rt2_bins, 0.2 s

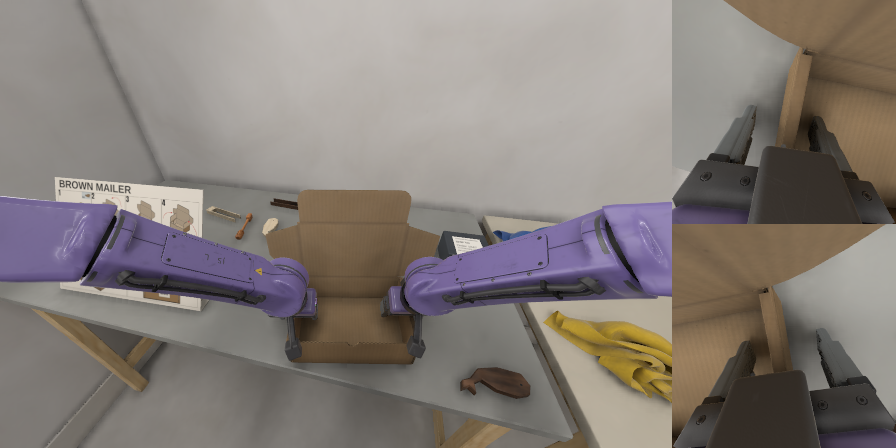R 474 -154 27, 39 0 -92, -1 -100 0, 75. L 467 92 26, 38 1 -92, 0 -100 -1, 65. Base. Head 0 36. Camera 137 1 529, 81 1 -59, 1 -100 0

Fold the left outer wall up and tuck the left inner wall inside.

0 120 128 154 128 141 129 52 120 128 146 128 143 128 80 128 128 128 128 128
